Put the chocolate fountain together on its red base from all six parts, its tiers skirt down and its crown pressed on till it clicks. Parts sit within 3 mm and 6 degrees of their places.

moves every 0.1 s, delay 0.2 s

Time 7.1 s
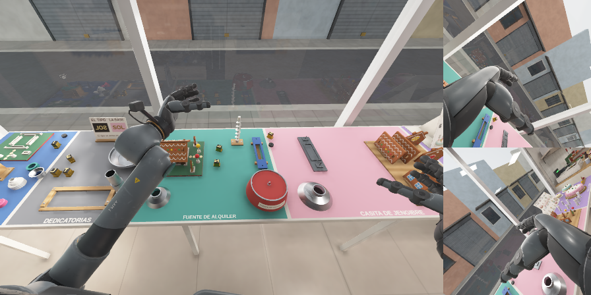C547 R602580304465515592593491537096t517487622i529606624m506607625r482607621e573600170 L485568364590489541540488409096t517513622i529394624m506393625r482393621e416618253

hold
B500500502
B500500508
B500500518
B500500528
R499500501 L498500500 B500500536
B500500543
B500500550
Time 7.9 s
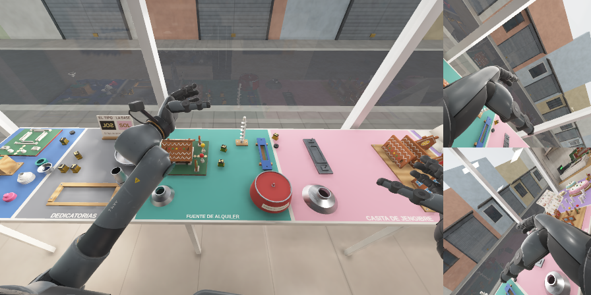C547 R602580304465515592593491537096t517487622i529606624m506607625r482607621e573600170 L485568364590489541540488409096t517513622i529394624m506393625r482393621e416618253

B500500557
R499500500 B500500563
L499500500 B500500568
B500500573
B500500577
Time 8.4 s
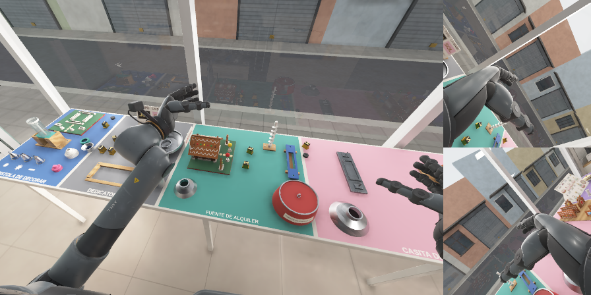C547 R602580305465515592593491537096t517487622i529606623m506607625r482607621e573600170 L484568364590489541540488409096t517513622i529394624m506393625r482393621e416618253

R500499500 B500500581
B500500583
B500500584
R499500500 B500500584
B500500584
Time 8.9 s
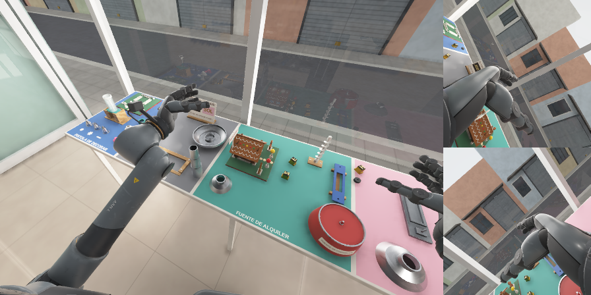C547 R602580305465515592593491537096t517487622i529606623m506607625r482607621e573600170 L484569364590489541540488409096t517513622i529394624m506393625r482393621e416618253

B500500582
B500500580
B500500576
B500500572
B500500567
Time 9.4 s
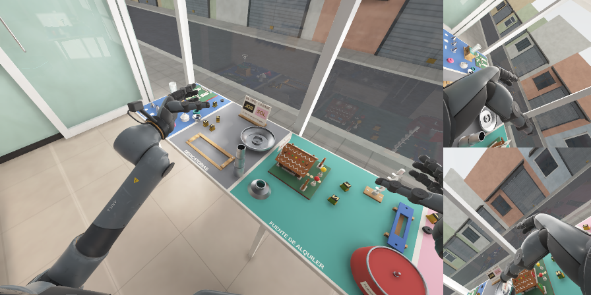C547 R602580305465515592593491537096t517487622i529606623m506607625r482607621e573601170 L484569364590489541540488409096t517513622i529394624m506393625r482393621e416618253

B500500561
R501500499 B500500554
B500500547
B500500540
L501500500 B500500532
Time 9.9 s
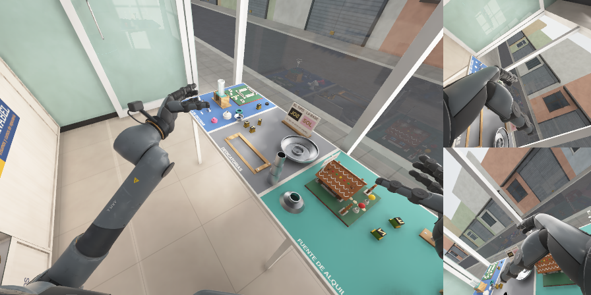C547 R602580305465515592593491537096t517487622i529606623m506607625r482607621e573600170 L484569364590489541540488409096t517513622i529394623m506393625r482393621e416618253

L501500500 B500500523
B500500514
R501500499 L502500500 B501500506
B507500501
B519500499
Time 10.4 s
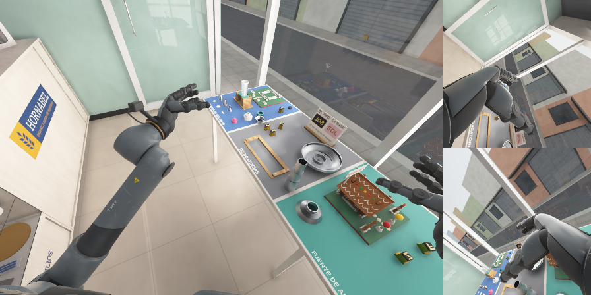C547 R602580305465515592593491537096t517487622i529606623m506607625r482607621e573600170 L484569364590489541540488409096t517513622i529394623m506393625r482393621e416618253

B534500499
L500503506 B547500499
B555500499
B559500500
B559500500
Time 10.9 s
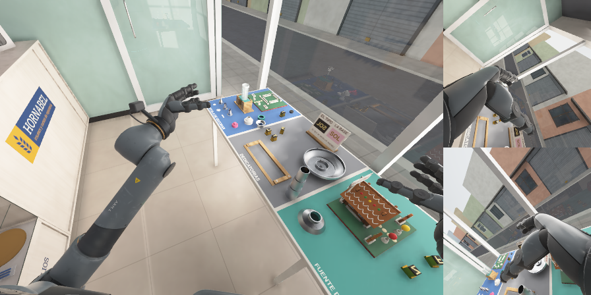C547 R602580305465514593593491537096t517487622i529606623m506607625r482607621e573600171 L485568364590489541540488409096t517513622i529394624m506393625r482393621e416618254

B554500500
B545500500
R500499498 B533500500
B519500500
B507500498
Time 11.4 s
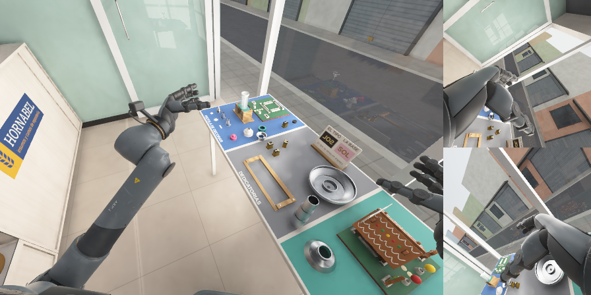C547 R602580304465515592593492537096t517487622i529606623m506607625r482607621e573600169 L485569363590489541540488409096t517513622i529394623m506393625r482393621e416618252

B500500493
B500500485
B501500475
R501501502 L502501503 B502500467
B503500460
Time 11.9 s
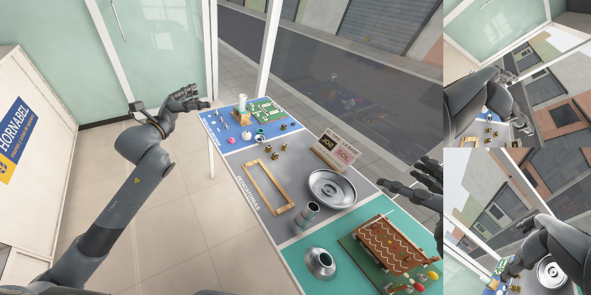C547 R602580305465514592593491537096t517487622i529606623m506607625r482607621e573600171 L485568364590489541540488409096t517513622i529394623m506393625r482393621e416618254

R501500499 B504500453
B504500446
L501500500 B504500440
B504500435
R501500500 B505500430
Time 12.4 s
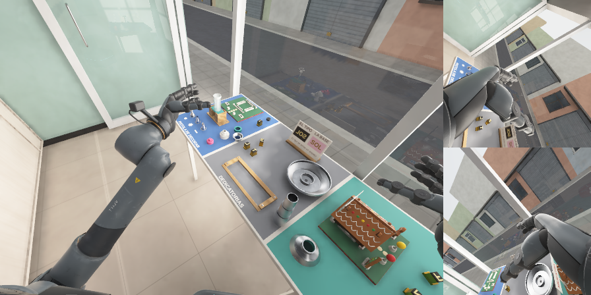C547 R602580304465515592593491537096t517487622i529606623m506607625r482607621e573600170 L485568364590489541540488409096t517513622i529394623m506393625r482393621e416618253

B505500425
B505500421
R500500499 B505499418
L501499499 B506499416
B506499415
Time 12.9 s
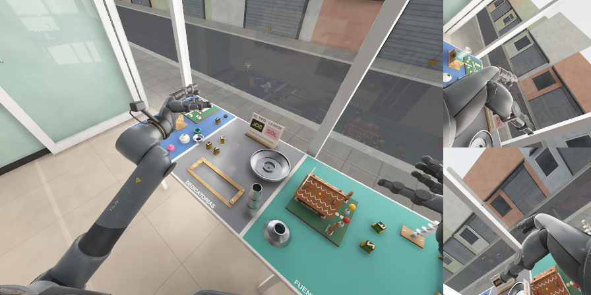C547 R603580304465515592593491537096t517487622i529606623m506607625r482607621e573599169 L485569364590489541540488409096t517513622i529394623m506393625r482393621e417618253

B506499415
B506499416
B506499417
B505499420
B505499423
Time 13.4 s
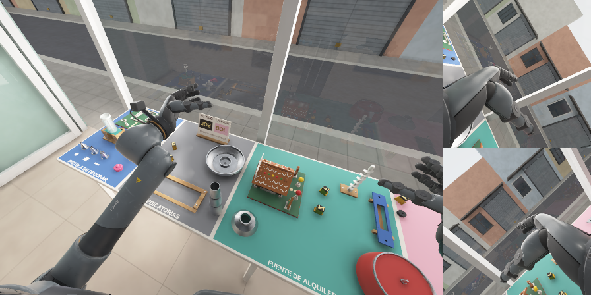C547 R603580304465515592593491537096t517487622i529606623m506607625r482607621e573599169 L485568364590489541540488409096t517513622i529394623m506393625r482393621e417618253

B505499428
L499500500 B505499432
B504499438
B503499444
R499500500 L499500499 B503499451
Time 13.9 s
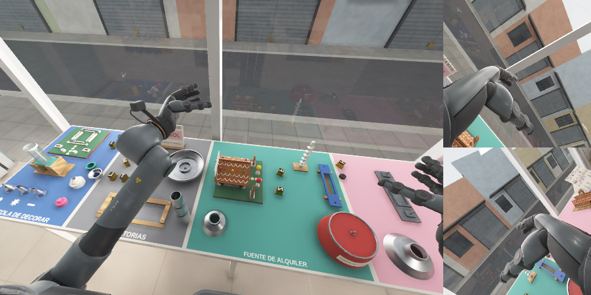C547 R603580304465515592593491537096t517487622i529606623m506607625r482607621e573599169 L485568364590489541540488409096t517513622i529394623m506393625r482393621e417618253

B503500457
B502500465
R500500501 B502500473
L499500500 B501500481
B501500489
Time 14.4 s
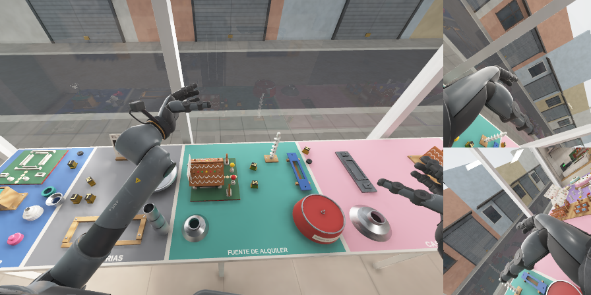C547 R602580304465515592593491537096t517487622i529606623m506607625r482607621e573599169 L485569364590489541540488409096t517513622i529394623m506393625r482393621e417618253

R499500501 L498500500
hold
hold
hold
hold
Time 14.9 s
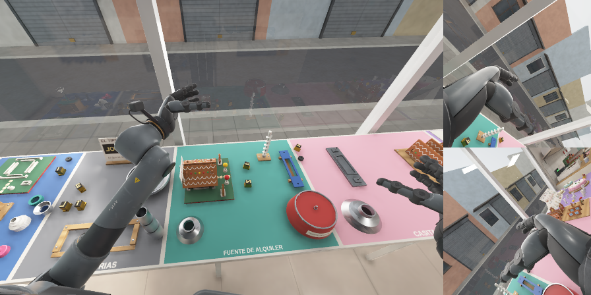C547 R602580305465515592593491537096t517487622i529606623m506607625r482607621e573600170 L485569364590489541540488409096t517513622i529394623m506393625r482393621e416618253

hold
hold
Lr501516502
Lr504543493
Lr505561466
Lr503546449
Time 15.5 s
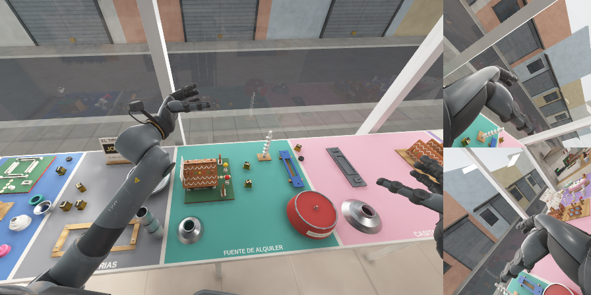C547 R602580305465515592593491537096t517487622i529606623m506607625r482607621e573600170 L485569364590489541540488409096t517513622i529394623m506393625r483403622e416618253

Lr501521459
hold
Lr500501493
Lt500499501i500501501m500502500r500500495
R505501499498501500500 L496504500499500502500t500495501i500504501m500505500
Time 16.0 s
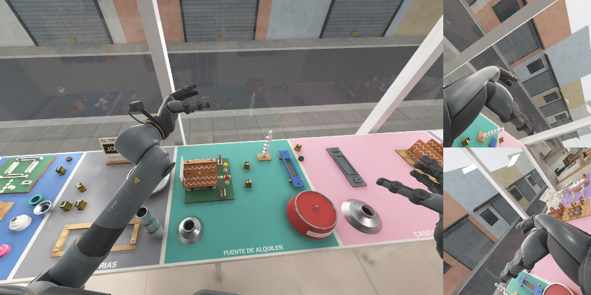C547 R602580305465515592593491537096t517487622i529606623m506607625r482607621e573600170 L485569364590489541540488409096t517513622i529394623m506393625r487460571e416618253

R512503498496502500500 L492510499498499504500i500504501m500505500
R524505497493504500500 L483520499496498507500t500496501i499507501m500505500
R535508496490506499500 L475530499493498511500t500495501m500505500
R543510495487508499500 L470537499492497514500t500493501i500502500m500502500
R547511495486509499500 L469540498491497515500t500480502i500506501m500508500r500500498
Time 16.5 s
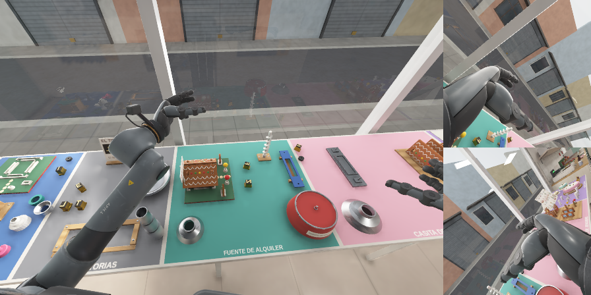C547 R610582304469522592594494533096t517487622i529606623m506607625r482607621e574601171 L479575364590498543543487411091t517508623i528401625m506399625r487460566e412616251

R549511494485510500500 L468540498491497515500t500498500i500501500m500502500r500500501e472478485
R549511494485510500500 L468540499491497515500t500504499r500500501e474478487
R549511495485509499500 L468541500491496515500t500509499e479480490
R549511495485509499500 L468541499491496515500
R549511495485509499500 L469540499491497515500i500499500
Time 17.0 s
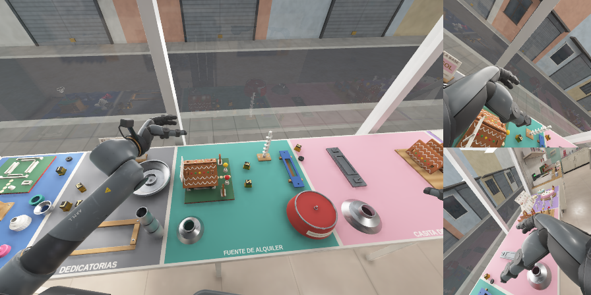C547 R636589301484546587598500518096t517487622i529606623m506607625r482607621e586602178 L462598363584530546552485416080t517501624i528404625m506404625r487460567e397606242

R549511495485509499500 L469541499491497515500
R549511495485509499500 L469541499491497516500
R549511495486509499500e528486517 L468541500491497516500
R547511496486509499500e526487519 L468540500492497515500
R543511497487509499500 L469541500492497515500
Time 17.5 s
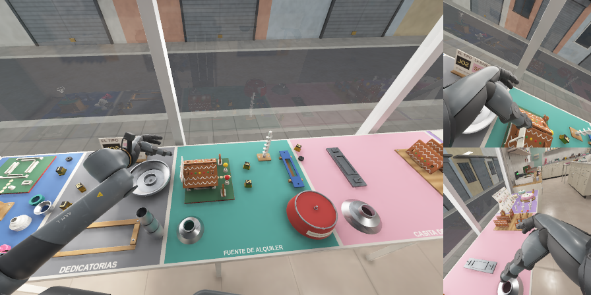C547 R663596298497568573600502502096t517487622i529606623m506607625r482607621e603595185 L444621362568559543560487421084t517504624i528403625m506403625r487460567e390598239

R533508497490507499500 L469541500491496515500e497495507
R521505498493504499500 L469541500491496515500e498496509
R510502499496502499500 L469541499491497515500e500500509
L469541499491497515500e503503510
L470539500492497515500e504505511
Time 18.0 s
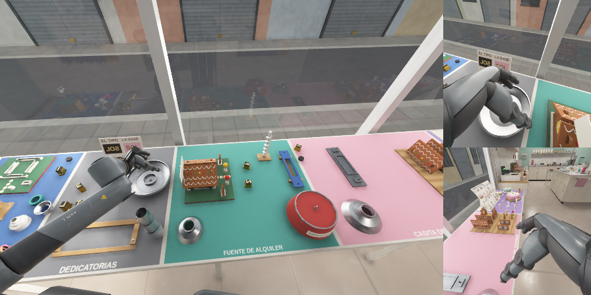C547 R681601296506581559600500490096t517487622i529606623m506607625r482607621e614588193 L426644361546581535568492427084t517504624i528403625m506403625r487460567e388595241

L472538500492497514500e506506512
R500501500 L479530500494497511500e506506510
L486518500496498507500
L493509499498499504500
L498503500
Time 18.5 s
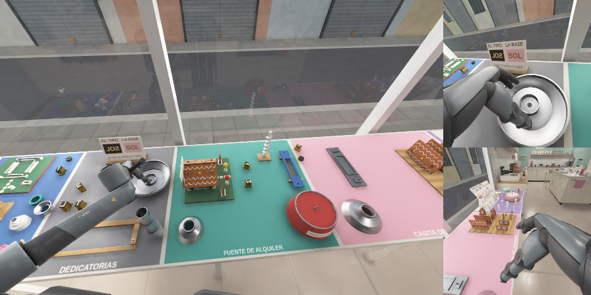C547 R681601296506581558599500490096t517487622i529606623m506607625r482607621e615588193 L411664360523594524573499431084t517504624i528403625m506403625r487460567e390598247

hold
hold
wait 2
L501503501
L501507503
L502512506
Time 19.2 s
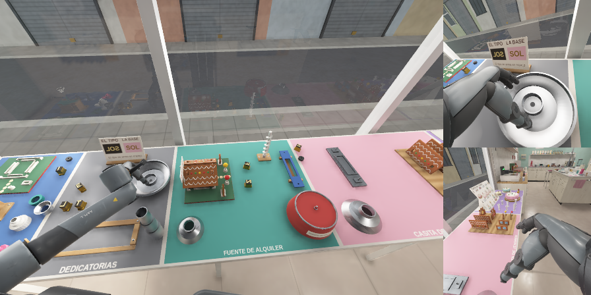C547 R681601296506581559599500490096t517487622i529606623m506607625r482607621e615588193 L410665360522595523573500432084t517504624i528403625m506403625r487460567e391598248

L503516508
L504519508
L504519508
L504517506
L505514505
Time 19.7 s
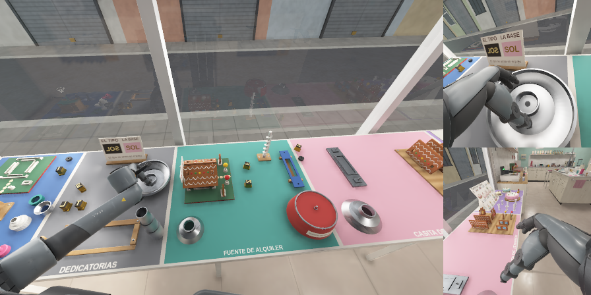C547 R681601296506581559599500490096t517487622i529606623m506607625r482607621e615588193 L412674364522595523573500432084t517504624i528403625m506403625r487460567e396603252

L503510503
L502506502
hold
hold
hold
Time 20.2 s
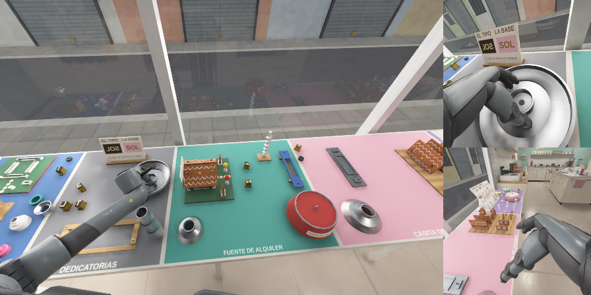C547 R681601296506581559599500490096t517487622i529606623m506607625r482607621e614588194 L413678366522595524573500432084t517504624i528403625m506403624r487460567e399606254

Lt500496500i500504500m500506501
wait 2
Lt500497500i500503500m500505500
Lt500497500i500503500m500505500
Lt500497500i500503500m500505500
Lt500497499i500503499m500505500
Lt500497499i500503499m500505500
Lt500496500i500504500m500505500
Lt499500500i499506500m500505500
Li499506500m500505500
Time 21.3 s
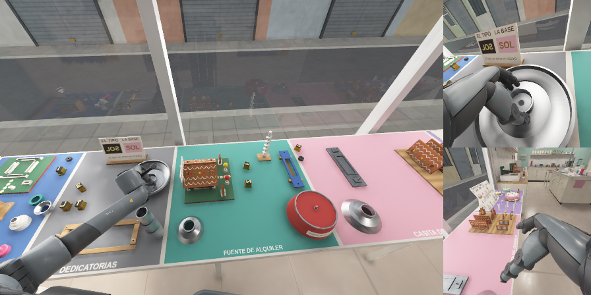C547 R681601296506581559599500490096t517487622i529606623m506607625r482607621e614588194 L414678366521595524573501431067t517495623i527413624m506410624r487460567e399606254

Li500505500m500505500
Li500505500m500505500
Li500505500
Li500505500m500505501
Li500499500m500505501
Li500499500
Lm500505500
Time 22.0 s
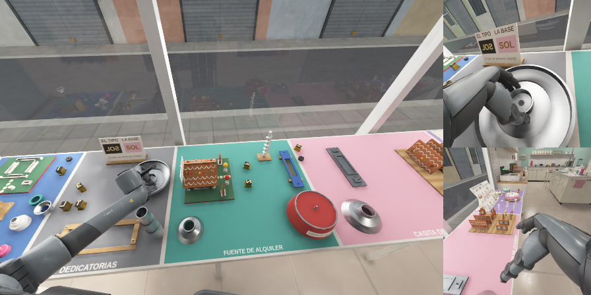C547 R681601296506581559599500490096t517487622i529606623m506607625r482607621e614588193 L413678366521595524573501432061t516496623i526421625m506417624r487460567e399606254

Lm500505500
Lm500505500
Lm500505500
Lm500505500
Lt501494500i500502500m500501500
Lt501483500i499507500m500506499r500500498
Lt502474498i499512498m500511497r500500497
Lt502472497i499513498m500513497r500500497
Lt502472497i499515498m500514497r500500497
Lm500514497r500500497
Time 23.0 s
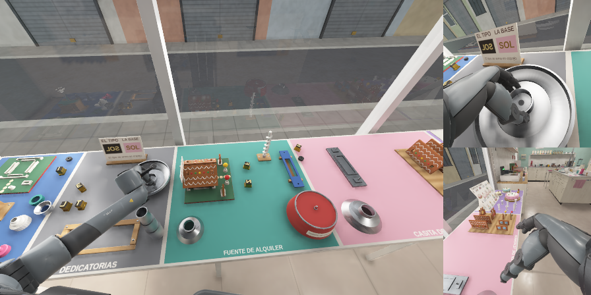C547 R681601296506581559599500490096t517487622i529606623m506607625r482607621e614588194 L414678366521595524573501431054t516493624i526421625m506422624r487460565e399606254

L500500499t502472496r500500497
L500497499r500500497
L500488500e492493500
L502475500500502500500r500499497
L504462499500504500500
